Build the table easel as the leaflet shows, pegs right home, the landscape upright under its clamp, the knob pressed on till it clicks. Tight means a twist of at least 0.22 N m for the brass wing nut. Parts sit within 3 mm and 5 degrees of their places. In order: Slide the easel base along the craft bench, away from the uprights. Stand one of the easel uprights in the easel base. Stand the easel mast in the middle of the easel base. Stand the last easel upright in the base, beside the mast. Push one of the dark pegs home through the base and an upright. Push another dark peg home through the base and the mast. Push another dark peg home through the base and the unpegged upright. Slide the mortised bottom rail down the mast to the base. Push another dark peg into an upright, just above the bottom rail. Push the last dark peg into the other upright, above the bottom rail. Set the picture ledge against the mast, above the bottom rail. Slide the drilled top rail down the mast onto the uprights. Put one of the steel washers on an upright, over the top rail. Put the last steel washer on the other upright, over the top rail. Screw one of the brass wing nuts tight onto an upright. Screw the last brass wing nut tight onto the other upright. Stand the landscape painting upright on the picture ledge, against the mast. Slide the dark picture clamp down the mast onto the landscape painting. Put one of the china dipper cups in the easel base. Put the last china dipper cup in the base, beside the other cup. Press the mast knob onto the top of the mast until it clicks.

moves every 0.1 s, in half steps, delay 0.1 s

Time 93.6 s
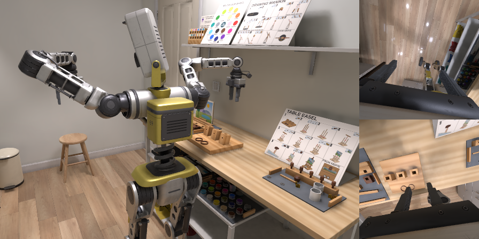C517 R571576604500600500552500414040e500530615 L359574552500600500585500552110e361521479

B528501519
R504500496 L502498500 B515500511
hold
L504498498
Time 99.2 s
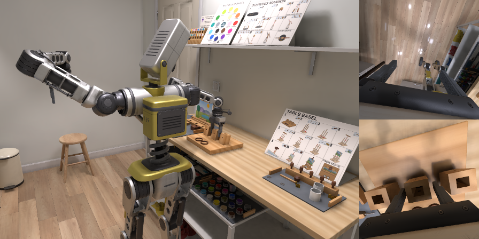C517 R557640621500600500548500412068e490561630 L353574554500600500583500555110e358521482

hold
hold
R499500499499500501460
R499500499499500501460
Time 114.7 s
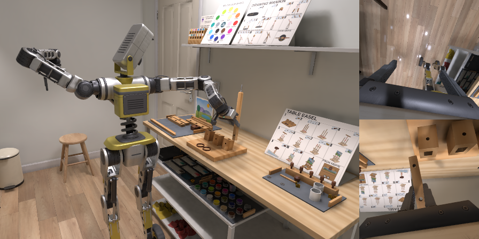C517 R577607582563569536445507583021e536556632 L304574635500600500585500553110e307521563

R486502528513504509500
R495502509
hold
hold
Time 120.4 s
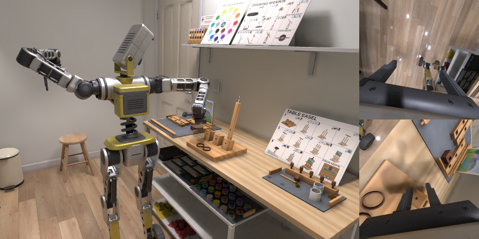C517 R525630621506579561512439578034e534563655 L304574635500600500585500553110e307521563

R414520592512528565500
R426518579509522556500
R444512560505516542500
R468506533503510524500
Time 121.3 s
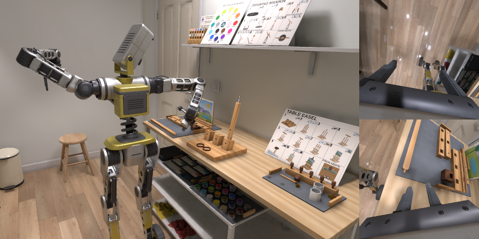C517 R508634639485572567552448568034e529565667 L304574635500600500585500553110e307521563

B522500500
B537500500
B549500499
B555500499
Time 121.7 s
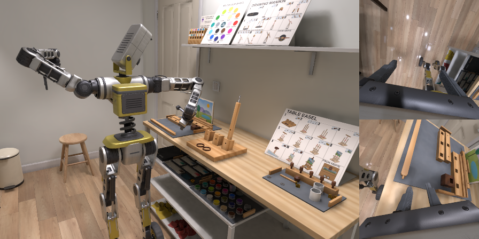C517 R502634649485572567552448568034e522565679 L298574645500600500585500553110e299521576

B554500500
B548500500
B537500500
B522500499
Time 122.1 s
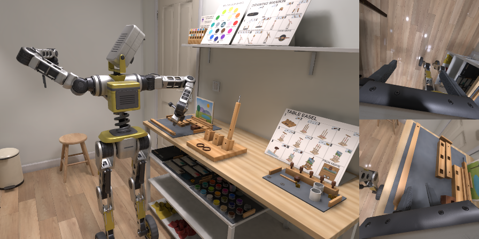C517 R489634669485573567552448568034e510565697 L285574665500600500585500553110e288521594

hold
hold
hold
hold
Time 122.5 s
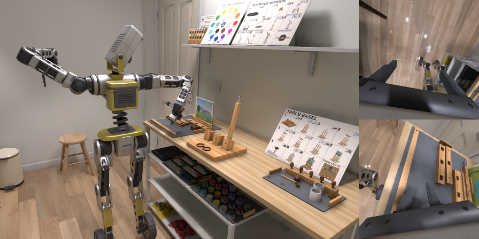C517 R488634671485572567552448568034e510565699 L284574667500600500585500553110e287521595

hold
hold
hold
R475506528500508521500
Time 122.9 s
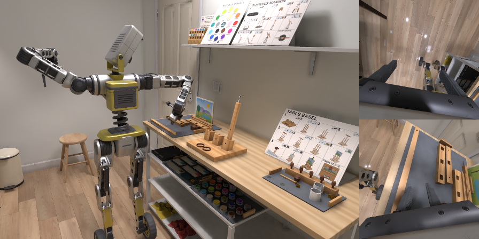C517 R488634671485572567552448568034e510565699 L284574667500600500585500553110e287521595

R445510558500518543500
R425514581496524555500
R417516587494526561500
R420514584492522563500
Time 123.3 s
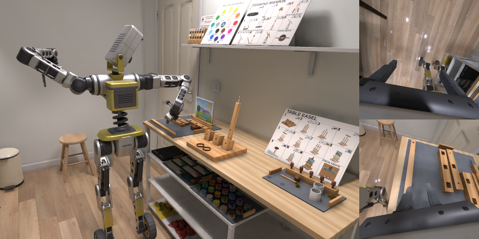C517 R475636684472567569575470559034e504565709 L284574668500600500585500553110e287521595

R429514573492518554500
R448518555493512532500e491488516
R465520536496504513500e499490501
R483512517e501496499
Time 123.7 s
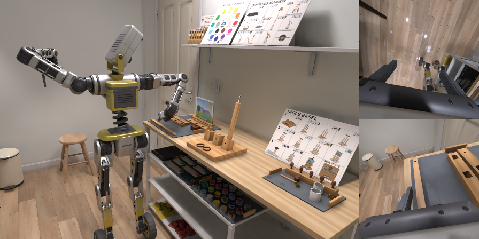C517 R461640699459559570586500550034e500562714 L284574668500600500585500553110e287520595

R496504504e500500500
Re500500500
hold
R500502500
R500514500
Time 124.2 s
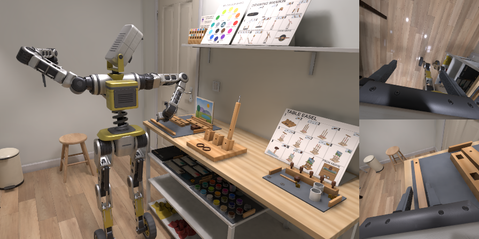C517 R460641700459559570586500551034e501562714 L284574667500600500585500553110e287521595

R500528503
R501532501
R500530500
R500522500500500497500
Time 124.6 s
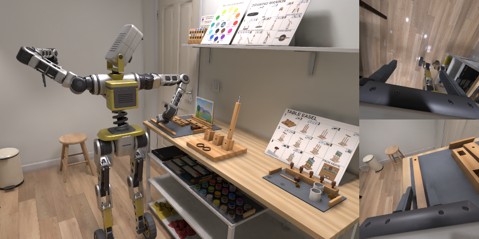C517 R460647700459559570586500551034e504565709 L284574668500600500585500553110e287521595

R500514500
hold
R500502500
R500500500500500500466
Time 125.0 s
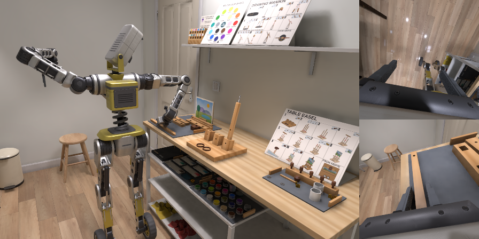C517 R460650700460559570586499551034e505565707 L284574668500600500585500553110e287521595

hold
hold
hold
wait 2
R500482500
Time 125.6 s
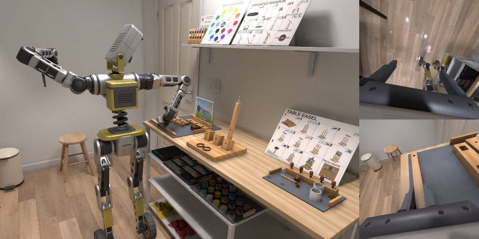C517 R460650700460559570586499551021e505565707 L284574668500600500585500553110e287521595

R503462497
R512442487
R528430471
R552436445499496499500
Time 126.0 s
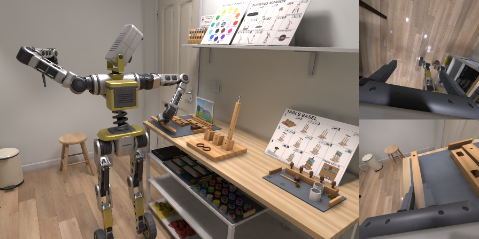C517 R462640698460559569586499551021e500562715 L284574668500600500585500553110e287521595

R569448420497490497500
R571458400492478491500
R565462389489466482500
R563466385487458478500
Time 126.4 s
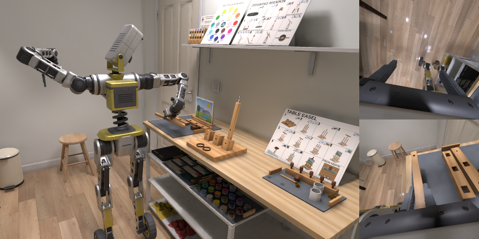C517 R476629680455565561579497561021e503563711 L284574667500600500585500553110e287521595

R566468384487456475500
R570468386487458472500
R573466388487458470500
R579466391488456468500
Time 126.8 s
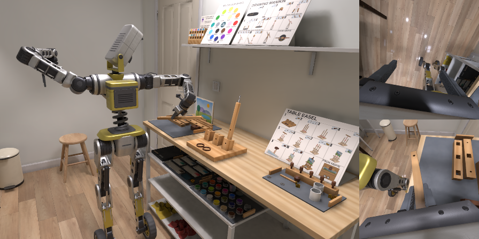C517 R491622655452579540554491583021e508563702 L284574668500600500585500553110e287521595

R585466396490456467500
R589464400491458465500
R594460404491460462500
R600458409493460459500
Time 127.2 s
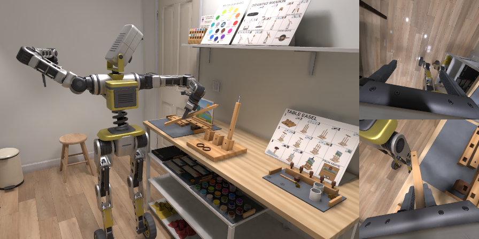C517 R510613633464591520522488597021e513561690 L284574668500600500585500553110e287521595

R604456416496458459500
R609454423498458458500
R611450430499460453500
R616446440503460449500
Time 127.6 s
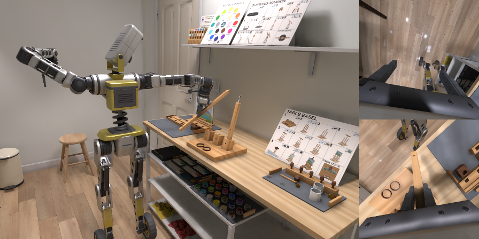C517 R532603615489599510488489599021e516556676 L284574668500600500585500553110e287521595

R618444449506460449500
R613446461507462450500
R602454476509464451500
R579476490508474461500
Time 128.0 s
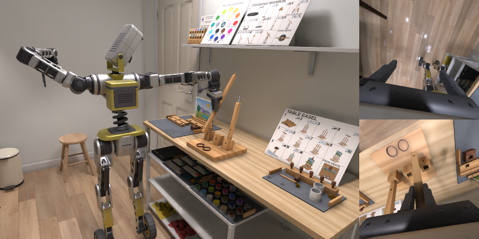C517 R557592605521597516456495590021e515550659 L284574667500600500585500553110e287521595

R552498498506486473500
R527506503505494486500
R510502501501498496500
R500500500
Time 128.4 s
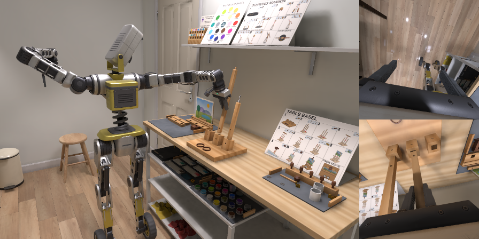C517 R566591605534591522447500585021e514550656 L284574668500600500585500553110e287521595

hold
hold
hold
R501502501
R503506500501498499500
